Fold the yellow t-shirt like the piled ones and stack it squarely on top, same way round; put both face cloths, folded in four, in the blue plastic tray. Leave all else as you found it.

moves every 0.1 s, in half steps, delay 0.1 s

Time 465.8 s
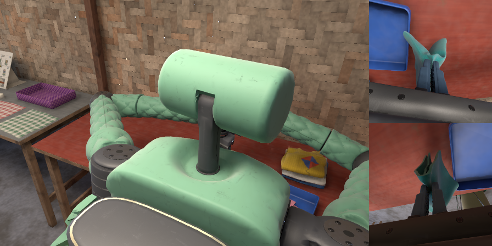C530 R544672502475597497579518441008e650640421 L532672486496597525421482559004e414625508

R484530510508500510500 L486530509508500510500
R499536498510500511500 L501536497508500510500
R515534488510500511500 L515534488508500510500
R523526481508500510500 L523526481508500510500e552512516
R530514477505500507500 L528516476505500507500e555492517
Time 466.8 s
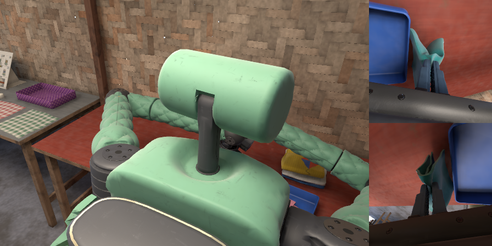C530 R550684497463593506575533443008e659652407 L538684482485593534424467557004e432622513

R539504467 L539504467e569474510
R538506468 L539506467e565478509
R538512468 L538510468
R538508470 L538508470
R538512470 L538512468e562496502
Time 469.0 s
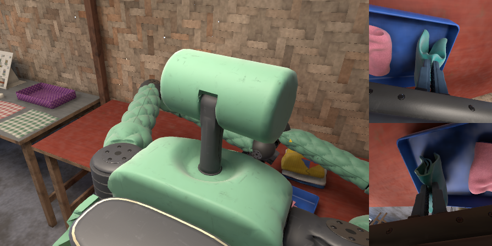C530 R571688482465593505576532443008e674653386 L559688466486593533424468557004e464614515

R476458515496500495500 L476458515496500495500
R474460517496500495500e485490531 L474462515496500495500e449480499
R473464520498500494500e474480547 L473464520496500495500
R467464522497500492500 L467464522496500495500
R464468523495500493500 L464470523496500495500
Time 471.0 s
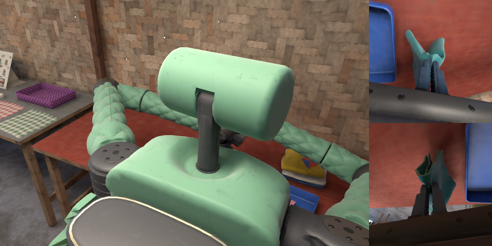C530 R542683503465594505576531443008e651649416 L531684488486594532424469557004e420611510

R539508465 L539506465503500503500e569512516
R543504466503500503500 L543506464503500503500e574510517
R541512467501500504500 L541512467
R542514469 L542514469501500502500
R538518470 L538520470
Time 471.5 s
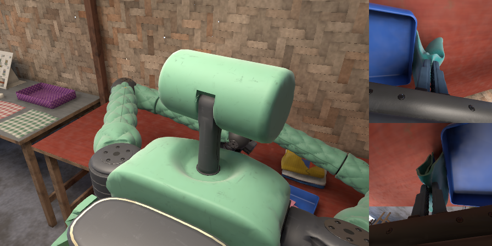C530 R552687495463593506575534444008e660653405 L541687480484593534425466556004e437612514

R536520470 L536522470
R534522471503500501500 L534522469
R534524471 L534522471503500501500
R534524471503500503500 L534524471503500503500e564520501
R535526473 L534526471e561518500
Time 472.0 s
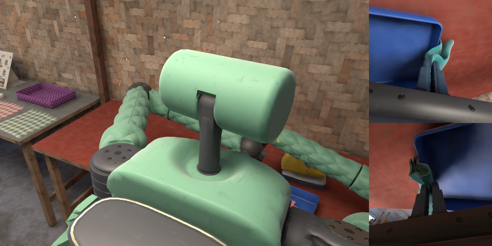C530 R562693488462592507575535444008e668657394 L550693473483592535425465556004e452618515

R535526473501500504500 L535524473501500502500
R533526474 L535526473501500502500
R533524474 L533526472
R534524471 L533524472503500501500
R533522472503498501500 L533520474
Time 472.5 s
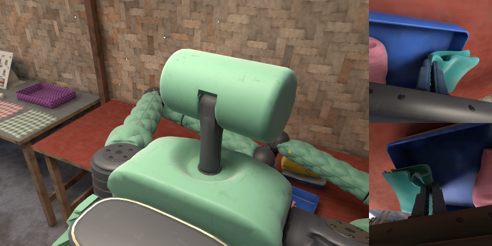C530 R571701481460591508574537444008e674660382 L560701466481592536426463556004e467623515

R526516478 L528516476
R518508485500500500500 L518510483
R508502493 L507504491
hold
R497498499
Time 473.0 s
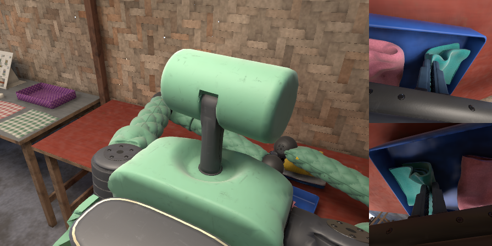C530 R577704477460591508574537445008e677661375 L565704462481591536426463555004e476627513

hold
hold
R501498497503500501500 L501498497e508494499
R504500494 L504500494501500502500
R509502490 L509500490501500504500e525492498
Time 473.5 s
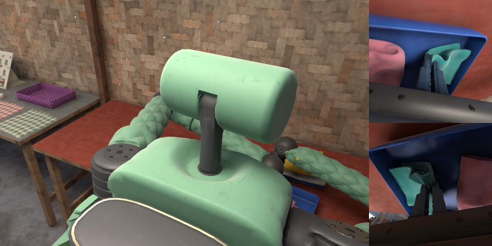C530 R577705477460591509574538445008e677662374 L566705462481591537426462555004e477627513

R511500490501500504500 L511500488e530486496
R513502487 L513500487503500503500e535480496
R513502487503500503500 L513502487e535476496
R511500490503500503500 L513502489501500504500
R511500490503500503500 L511502488501500504500
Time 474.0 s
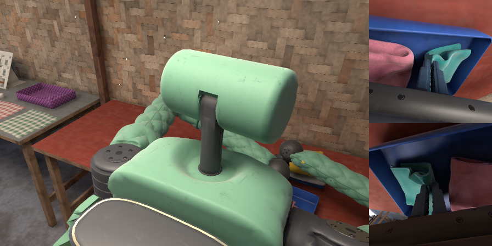C530 R581706474458590510573541445008e679662369 L569705459479590538427460555004e485622512

R511500490503500503500 L511500488503500503500e530496494
R511500490503500503500 L509500490503500503500e537478491
R509500490503500503500 L509498490e532474493
R506500494 L506498494501500502500e525478493
L501500496e517488494
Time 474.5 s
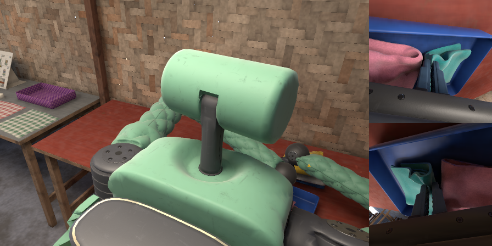C530 R584706472455589512572544446008e681663363 L572706456476589539428457554004e493617511

Le506498498
L496498499
R497498499
hold
hold
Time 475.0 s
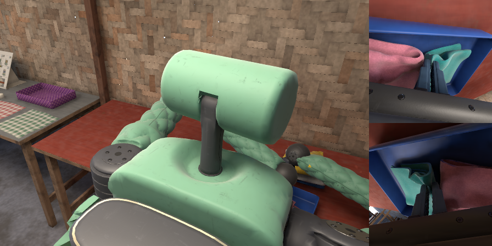C530 R584706472455589512572544446008e682663362 L573706456476589539428457554004e495615510

hold
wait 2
R494500502501500502500 L494502500501500502500
R492504503 L492506503
R491508505503500501500 L491508503503500503500
R489510506503500501500 L489510506
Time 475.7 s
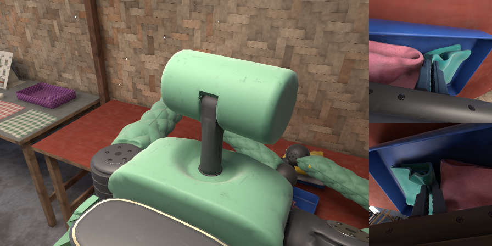C530 R584707472454588512572544446008e681664363 L572707456476589540428456554004e495616510

R489512506503500503500 L489512504503500503500
R491512505 L491512503
R492510503503500503500 L494510502503500503500
R494506502 L494506502
L496502499
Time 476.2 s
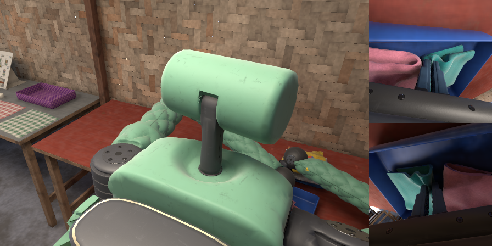C530 R582711473453587514571547447008e680666363 L570711458474587542429453553004e495617510

hold
hold
R497496499500500500516 L497496499500500500520
R499494498 L499494496
R502492499 L499492496
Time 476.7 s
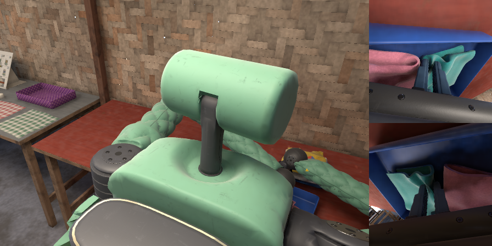C530 R582711473452587514571547447023e680666363 L570711458473587542430453553021e496618510

R501492497 L499492496
R501490497 L499490496
R501490497 L501490496
R504486499 L502486493
R505484496 L502484493
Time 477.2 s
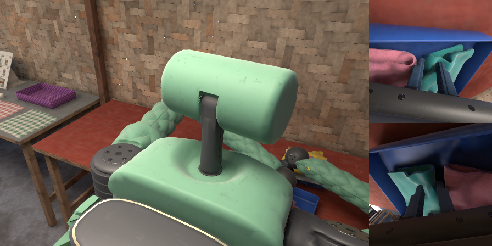C530 R583709473452587514570547447024e681666362 L571709457473587542430453553024e496617510

R507478495 L503478490
R509476495 L506474487e513488495
R513470495 L507470485e523462494
R513468495 L507470485e530444490
R507480495 L503480490e517460494
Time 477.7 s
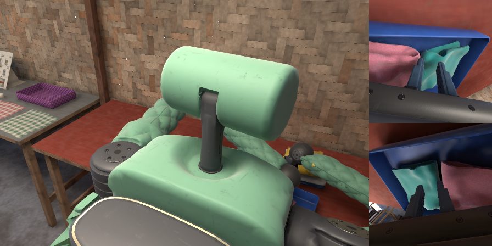C530 R586703472452587514570547447024e682662360 L572704454473587542430452553024e499612509

R502490499 L501490496
hold
hold
hold
hold
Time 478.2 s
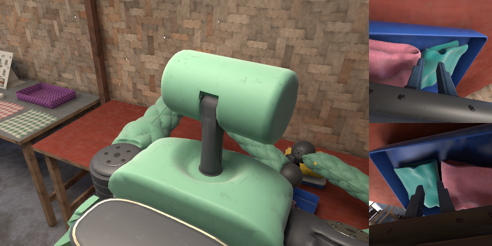C530 R587702472452587514571547447024e683662360 L573702453473587542430453553024e502606508

R499486498495500493506 L497486499496500495506
R499474498491502486500 L497474499492500488500
R496460499487500481500 L496460499485500480500
R496452499483500476500 L495452498481500477500
R498448501480500473500e490446569 L497448499480500473500
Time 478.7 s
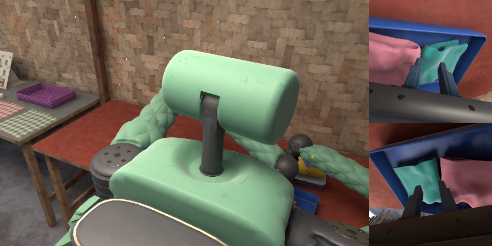C530 R587696472461592508575536444030e683657365 L573696453482592535425464556030e495605510

R499450498481500475500 L499452498481500475500
R499458498485500480500 L499458498485500480500
R499472498489500487500 L499472496491498486500
R502482499493500492500 L499484496495500491500
R499492498 L499494498
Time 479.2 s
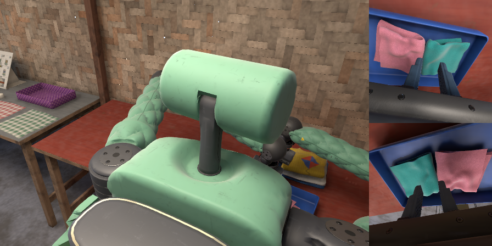C530 R588686472478597495579515440030e681646379 L573686453499597523421486559030e477604514

L499498498500500500500
hold
L497496499
hold
R496498499
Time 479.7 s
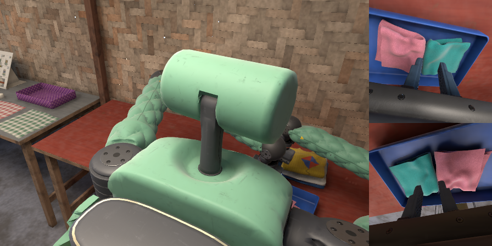C530 R588686472479598494579514440030e680645380 L573686453500597522421486559030e476604514

L498496501
R496498499
hold
L497498499
hold
R507490495499500498540 L496492499500500500540e492496503
R519480489 L491482503499500498500e484490501
